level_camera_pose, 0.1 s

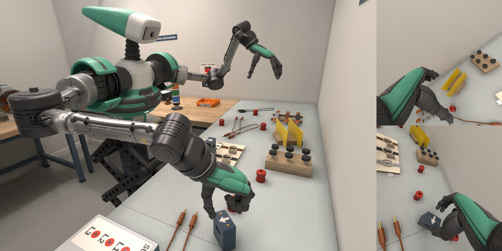R 59 325 337, -1 100 0, 95 1 30, 43, tips 15 18 124, 24 75 125, 7 76 125, -10 41 66, -21 39 59. L 316 129 883, 0 100 0, -87 0 49, 96, tips 15 12 123, 21 -106 124, 4 -106 125, -13 -107 122, -28 -104 102. Base. Camera 1216, -2 36 93, 100 6 0
R515581334499600500595501530043t500500500i500500500m500500500r500500500l500500500 L579532471500600500413500549096t500500500i500500500m500500500r500500500l500500500 B500500500

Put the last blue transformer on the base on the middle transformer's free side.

R514584334499600500595501530043i500501500
